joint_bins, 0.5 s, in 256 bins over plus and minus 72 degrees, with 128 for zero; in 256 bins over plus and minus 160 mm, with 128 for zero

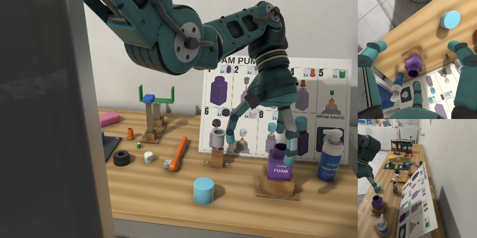R joints 58 36 60 -38 -112 -73, 268 -425 166, 0 0 -100, 100 9 0, 131, tips 0 -74 153, 64 37 153, -64 37 153. Torso joints 845. Base. Camera -211 -108 482, 87 -23 -44, -26 -97 -1

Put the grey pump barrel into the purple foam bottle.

115 123 136 125 152 94 173 128 137 128 116 122 128 140 122 128 128 128 128 128
